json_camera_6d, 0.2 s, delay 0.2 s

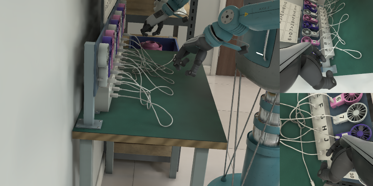R 44 -266 1876, -26 67 70, -88 14 -45, 11, tips 17 28 106, 18 66 108, 6 43 74. L 121 -57 1195, -49 87 10, 48 36 -80, 18, tips 17 -24 106, 17 -70 108, 7 -44 75. Base. Camera 605, 6 -92 -39
{"right": {"position": [0.044, -0.266, 1.876], "rotation": [0.398, 0.734, -0.551, -0.881, 0.138, -0.452], "gripper": 0.011, "thumb": [0.017, 0.028, 0.106], "index": [0.018, 0.066, 0.108], "middle": [0.006, 0.043, 0.074]}, "left": {"position": [0.121, -0.057, 1.195], "rotation": [0.733, 0.340, 0.590, 0.477, 0.362, -0.801], "gripper": 0.018, "thumb": [0.017, -0.024, 0.106], "index": [0.017, -0.070, 0.108], "middle": [0.007, -0.044, 0.075]}, "base": [0.000, 0.000, 0.000]}

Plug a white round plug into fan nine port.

{"right": {"position": [0.079, -0.256, 1.915], "rotation": [0.130, 0.760, -0.637, -0.983, 0.016, -0.182], "gripper": 0.011, "thumb": [0.018, 0.028, 0.106], "index": [0.018, 0.066, 0.108], "middle": [0.006, 0.044, 0.073]}, "left": {"position": [0.121, -0.057, 1.195], "rotation": [0.733, 0.340, 0.589, 0.477, 0.362, -0.801], "gripper": 0.018, "thumb": [0.017, -0.024, 0.106], "index": [0.017, -0.070, 0.108], "middle": [0.007, -0.044, 0.075]}, "base": [0.000, 0.000, 0.000]}
